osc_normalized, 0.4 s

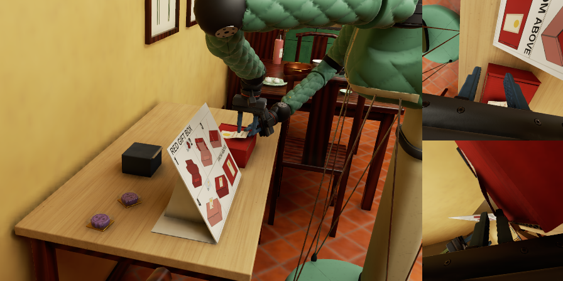R 494 -60 97, 55 81 -22, -39 2 -92, 13. L 482 120 174, 1 0 -100, 100 -4 1, 40. Base. Camera 341 1454 696, 18 -90 -39, -97 -22 6

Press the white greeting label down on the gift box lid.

[-0.171, -0.001, 0.096, 0.000, 0.000, 0.000, 0.76, 0.148, -0.193, -0.074, 0.000, 0.000, 0.000, 0.27, 0.000, 0.000, -0.001]
